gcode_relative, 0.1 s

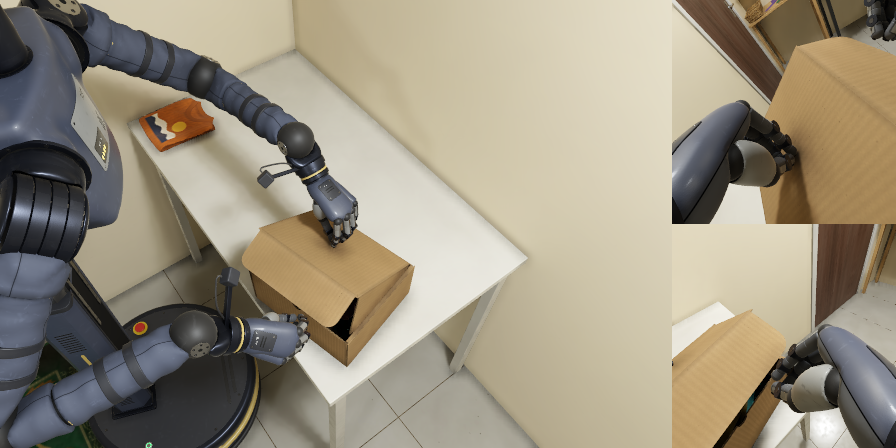R 393 -278 1008, 40 54 -74, 78 -63 -4, 0, tips 15 40 124, 21 55 125, 4 51 125, -13 51 122, -27 53 109. L 513 -108 992, -1 -17 -99, -51 85 -14, 0, tips 15 -46 123, 21 -55 126, 4 -51 126, -12 -51 121, -28 -53 110. Base. Camera 347 -730 1933, 16 56 -81, 96 -27 0

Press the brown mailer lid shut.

T1 G91 G1 X-2.2 Y7.0 Z1.5 A-1.2 B0.8 C-1.1 S0.0
T2 G91 G1 X-0.8 Y-0.1 Z-1.2
